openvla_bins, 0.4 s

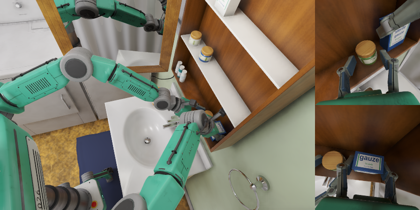R 255 104 732, 62 23 75, 27 83 -48, 58. L 208 50 799, 87 35 35, -13 84 -52, 60. Base. Camera 1058, 8 -52 -85

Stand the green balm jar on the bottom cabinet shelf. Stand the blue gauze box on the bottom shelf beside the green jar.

128 128 128 128 128 128 106 83 120 127 128 128 128 131 128 128 128
